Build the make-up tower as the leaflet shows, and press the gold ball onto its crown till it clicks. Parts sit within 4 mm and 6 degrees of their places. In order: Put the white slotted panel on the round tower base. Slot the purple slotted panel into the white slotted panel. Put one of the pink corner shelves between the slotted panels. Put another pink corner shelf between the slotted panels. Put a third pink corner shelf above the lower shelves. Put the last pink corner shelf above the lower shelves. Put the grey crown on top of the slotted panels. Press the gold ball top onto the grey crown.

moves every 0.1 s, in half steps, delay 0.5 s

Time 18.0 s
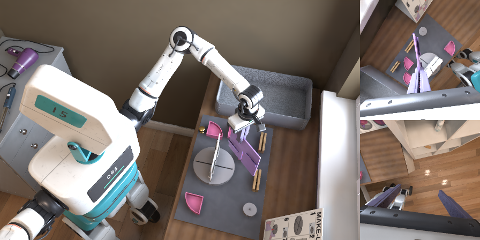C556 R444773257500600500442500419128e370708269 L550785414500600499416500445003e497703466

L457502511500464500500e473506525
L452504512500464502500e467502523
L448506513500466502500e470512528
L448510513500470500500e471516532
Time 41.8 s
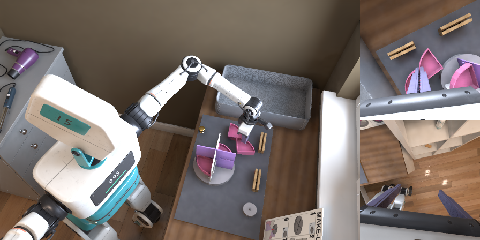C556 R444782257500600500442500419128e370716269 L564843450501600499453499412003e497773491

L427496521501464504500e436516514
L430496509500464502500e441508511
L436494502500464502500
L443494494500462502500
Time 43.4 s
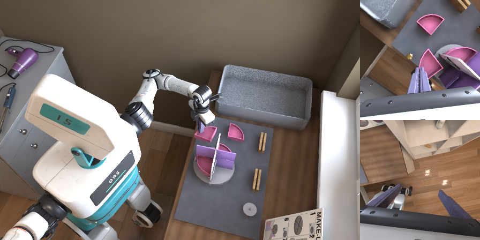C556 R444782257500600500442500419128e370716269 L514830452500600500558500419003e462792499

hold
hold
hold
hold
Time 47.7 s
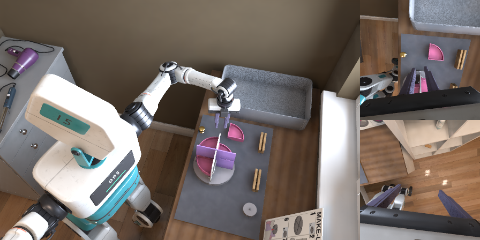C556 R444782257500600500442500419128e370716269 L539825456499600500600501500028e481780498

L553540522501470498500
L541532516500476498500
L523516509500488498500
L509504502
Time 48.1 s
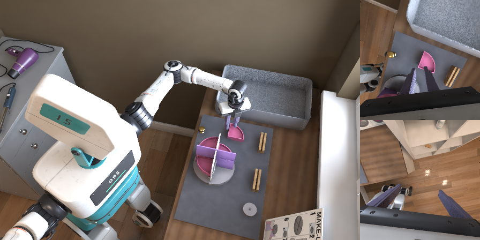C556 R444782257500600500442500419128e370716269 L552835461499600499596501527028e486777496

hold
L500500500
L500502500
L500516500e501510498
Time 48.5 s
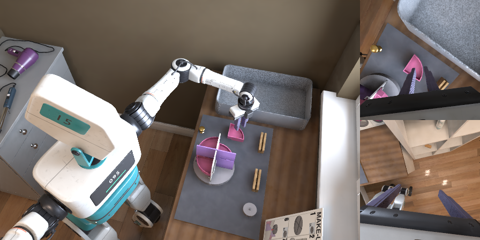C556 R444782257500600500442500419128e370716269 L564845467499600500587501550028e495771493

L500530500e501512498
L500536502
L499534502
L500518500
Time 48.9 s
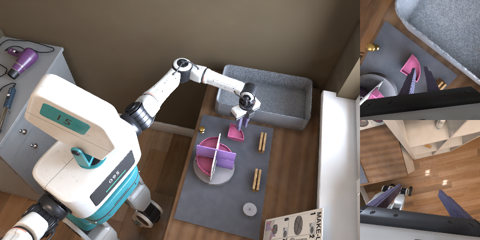C556 R444782257500600500442500419128e370716269 L565845467500600500587500550028e494771493

hold
hold
L500500500500500500472
hold
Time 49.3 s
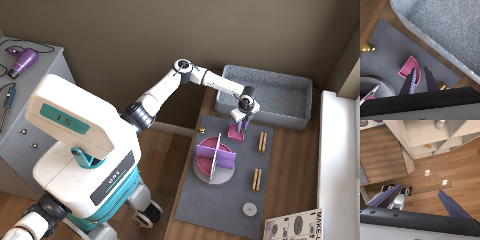C556 R444782257500600500442500419128e370716269 L565852467500600500587500550028e495772492

hold
hold
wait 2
L500498498
L501488489500504500500
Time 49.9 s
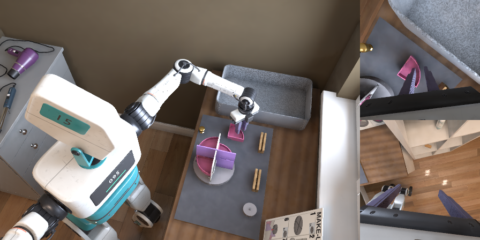C556 R444782257500600500442500419128e370716269 L565853467500600500587500550020e495772492

L506476476500510500500
L513468453500520500500
L517468430500530500500
L520468417500536500500
L522470414500538500500
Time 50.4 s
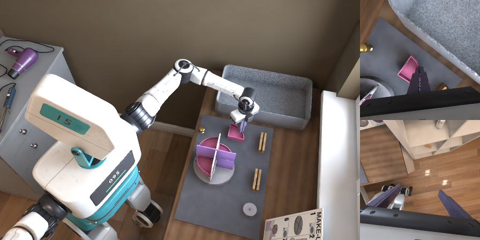C556 R444782257500600500442500419128e370716269 L565852466500600500587500549003e495772492

L522470414498536500500
L522470414498536500500e544454447
L520470415498536500500
L515472414498536499500
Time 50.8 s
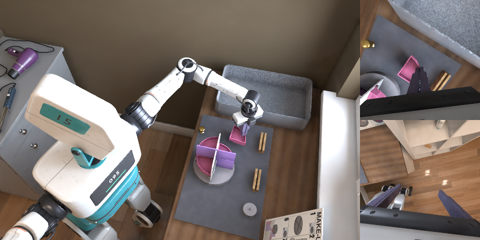C556 R444782257500600500442500419128e370716269 L567846457500600500593500536003e500766489

L513470412500536498500e532454438
L507468414500538500500
L501468415500538500500
L494470419500536500500
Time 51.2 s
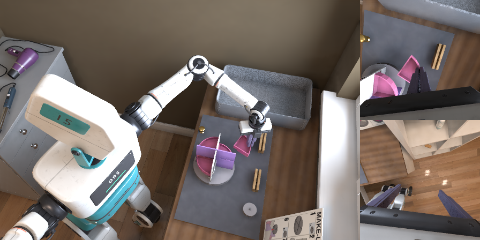C556 R444782257500600500442500419128e370716269 L572840437500600500600500508003e512753478

L481470424498536500500
L464472433498536500500
L449474445500536498500
L436476460500536500500e492488508
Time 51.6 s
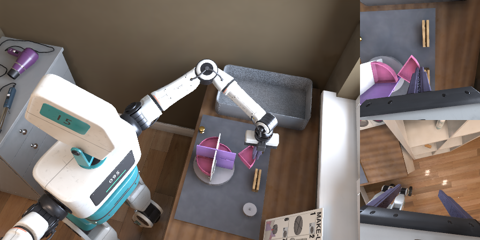C556 R444782257500600500442500419128e370716269 L574832416500600500597500476003e520742461

L430478476499536502500e487496524
L428482491499536502500e485498531
L431486505500536502500e483502537
L437490514500536500500
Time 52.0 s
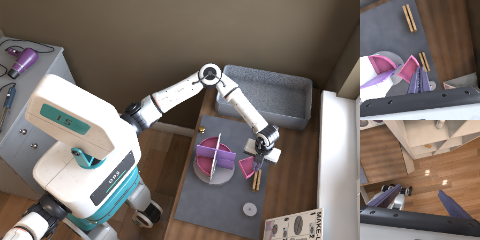C556 R444782257500600500442500419128e370716269 L568826400500600500587500450003e521737455

L445492520500534502500
L456494521500530502500
L476496512500518502500
L493500504
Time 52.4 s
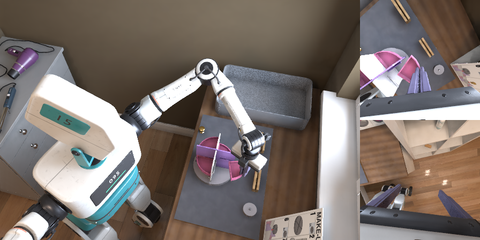C556 R444782257500600500442500419128e370716269 L555822395500600500572499431003e519736459

hold
hold
L496504507
L491510513
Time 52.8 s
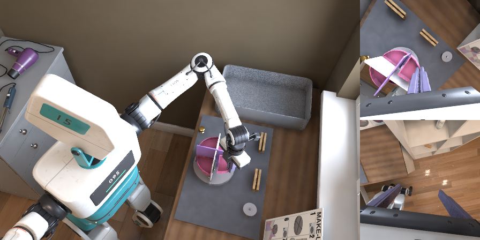C556 R444782257500600500442500419128e370716269 L543820399501600499552499414003e515738468

L491512513
L494512510500498502500
L497512505
L500514502
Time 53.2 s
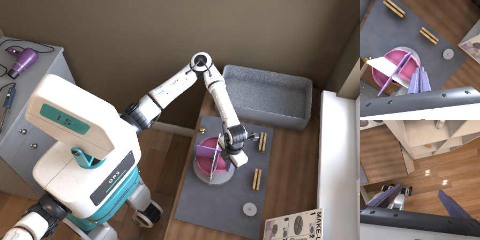C556 R444782257500600500442500419128e370716269 L542820400500600500549500413003e514739469

L500514500
L500514500
L500510500
hold
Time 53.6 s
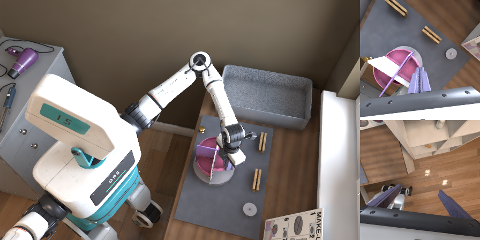C556 R444782257500600500442500419128e370716269 L540823402499600500550500413003e513741471

hold
L500504500500500500540
L500504500500500500540
L500504500498500500540
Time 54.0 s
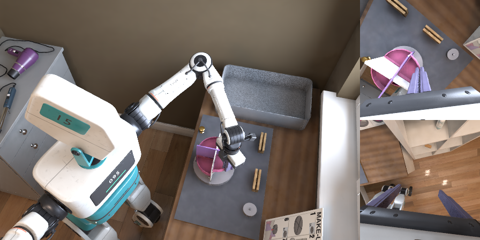C556 R444782257500600500442500419128e370716269 L540826403499600500550501414003e514741471

L500502500498500500540
L500502500500500500540
L500500500500500500539
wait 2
L500498500
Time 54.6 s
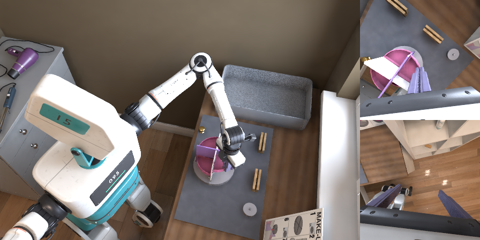C556 R444782257500600500442500419128e370716269 L540826402499600500550501414007e514741471

L500482498
L503468495
L515468478
L531474459
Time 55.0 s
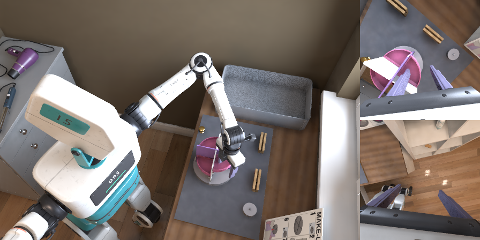C556 R444782257500600500442500419128e370716269 L540826403499600500550501413068e514741471

L545478441e528470433
L552484429500500498500e531476420
L555502424e532486414
L555520424
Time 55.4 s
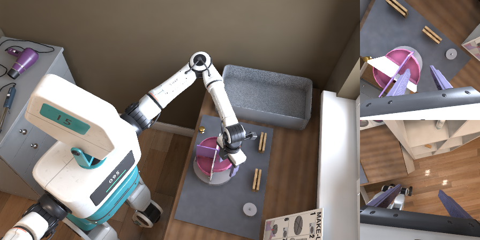C556 R444782257500600500442500419128e370716269 L541822402499600500550500414068e514740471

L556528426
L555526430
L543522444
L531516459
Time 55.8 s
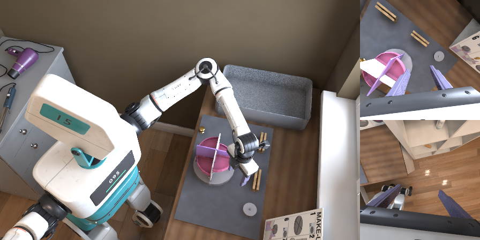C556 R444782257500600500442500419128e370716269 L551818388499600500550501413068e519734456

L517508479
hold
L502500501
hold
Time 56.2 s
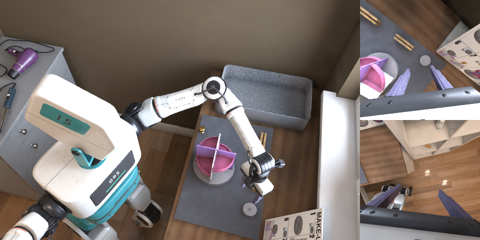C556 R444782257500600500442500419128e370716269 L563824370499600500550501413068e526735432

hold
R500510500e500510500 L500510500e501514504
R500524500e500524500 L500524500e501528504
R500538500e500536500 L500540500e500538502
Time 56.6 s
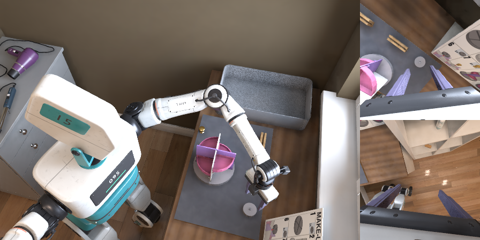C556 R444782257500600500442500419128e370716269 L565825368500600500550500413068e526737429

R500548500e500542498 L500548500e500542500
R500550500e500544498 L500550500e502544500
R500542500e500540500 L500540500e500540500
R500540500e500540500 L500538500e500540500
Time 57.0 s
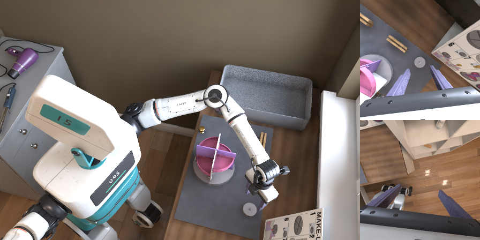C556 R444784257500600500442500419128e370719269 L565827368500600500550500413068e526740429

R500540500e500540500 L500540500e500540500
R500538500e500540500 L500538500e500540500
R500528500e500538502 L500528500e499536502
R500514500e501524504 L500514500e499522502
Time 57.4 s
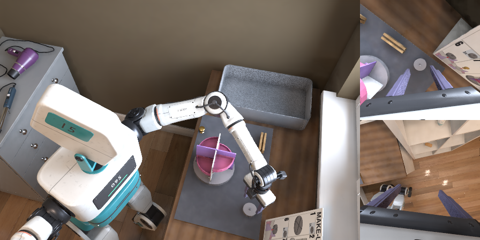C556 R444794257500600500442500419128e370726268 L565837368500600500550500413068e527747429

hold
hold
hold
hold
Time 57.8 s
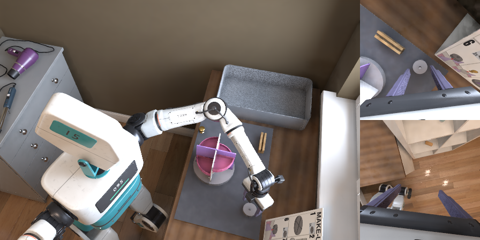C556 R444802257500600500442500419128e370735268 L565845368500600500550500413068e527756429

L502522500502500500514
L502540500
L500546500
L500542500
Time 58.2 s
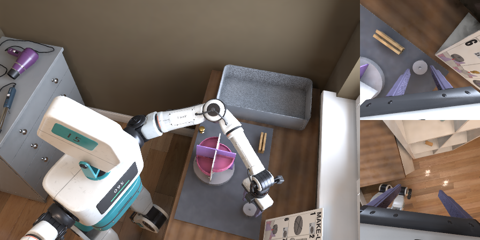C556 R444803257500600500442500419128e370738269 L565846368500600500550500414068e526758429

L500526502
hold
hold
hold
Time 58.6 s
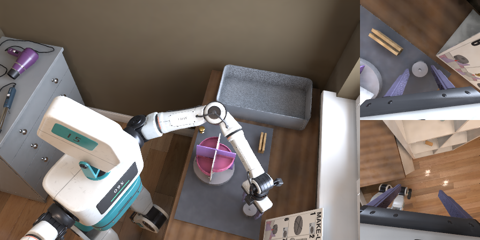C556 R444803257500600500442500419128e370738269 L565852368500600501550501414082e527760428

hold
hold
L500500498500500500460
L500500498500500500460
L500500500500500500460
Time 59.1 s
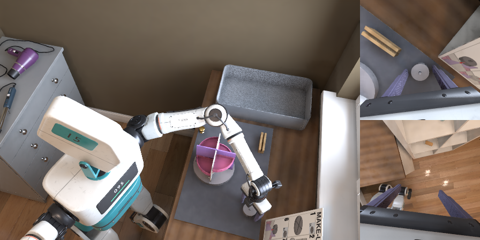C556 R444803257500600500442500419128e370738269 L565856368500600501550500413082e528762427

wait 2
L500500500500500500460
L500500500500500500490
L500500500500500500490
L499492502500500500490
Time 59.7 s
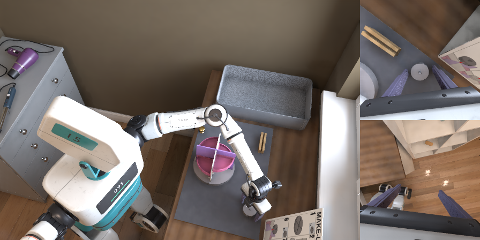C556 R444803257500600500442500419128e370738269 L565856368500600501550500413082e527762427

L495476505
L488458517
L477442533
L470432545
L465428550
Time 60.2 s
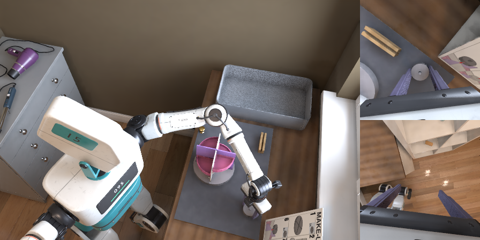C556 R444803257500600500442500419128e370738269 L565856368500600501550501413057e527762427

L463426551
L464426552
L464426554
L462426555
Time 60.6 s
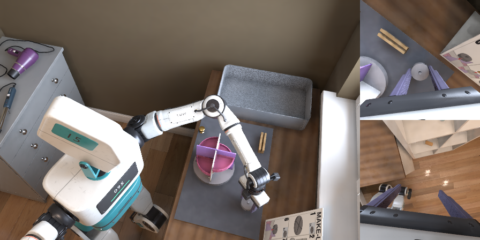C556 R444803257500600500442500419128e370738269 L562846373501600500550500413057e525757433

L460430555e469496564
L459434558e471506563
L455444565
L450456570
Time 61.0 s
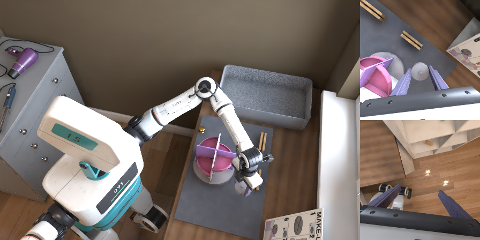C556 R444803257500600500442500419128e370738269 L554829384501600500550499414057e519750448

L447476575
L448496579
L454508571
L465510556
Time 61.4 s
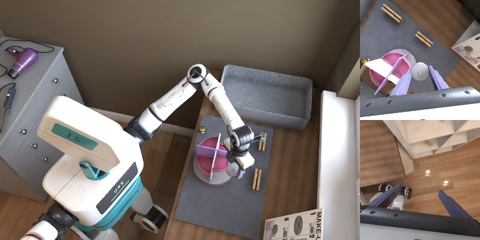C556 R444803257500600500442500419128e370738269 L545814397501600500550499414057e512748463

L478508535
L491506515
hold
hold
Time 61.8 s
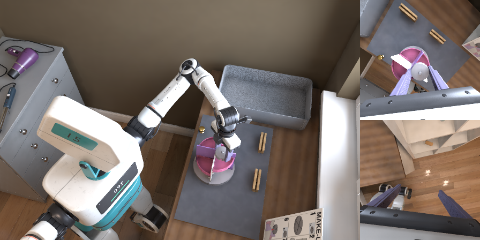C556 R444803257500600500442500419128e370738269 L534810414501600499550499414057e505758479

hold
L500504502
L500508502
L500510502
